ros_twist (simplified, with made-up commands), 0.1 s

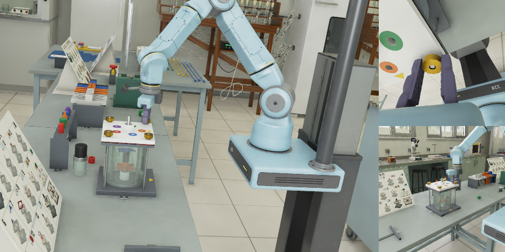R 518 25 984, 0 0 -100, -29 -96 0, 25. Base. Camera 664 1474 1421, -19 -94 -29, -98 16 12

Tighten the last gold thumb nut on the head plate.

twist: {linear: {x: -0.007, y: 0.007, z: 0.000}, angular: {x: 0.00, y: 0.00, z: -0.87}}
gripper: {position: 0.017}
cmd_vel: {linear: {x: 0.000, y: 0.000}, angular: {z: 0.00}}
